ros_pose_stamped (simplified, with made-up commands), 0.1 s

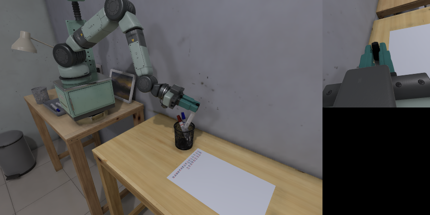R 635 195 244, 88 34 -32, 29 -94 -20, 15. Camera 997 -316 548, -66 60 -44, 69 73 -4
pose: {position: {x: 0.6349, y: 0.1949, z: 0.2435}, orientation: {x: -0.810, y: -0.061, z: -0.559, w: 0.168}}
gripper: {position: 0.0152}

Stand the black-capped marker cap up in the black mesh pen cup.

pose: {position: {x: 0.6268, y: 0.1963, z: 0.2174}, orientation: {x: -0.812, y: -0.060, z: -0.556, w: 0.168}}
gripper: {position: 0.0000}
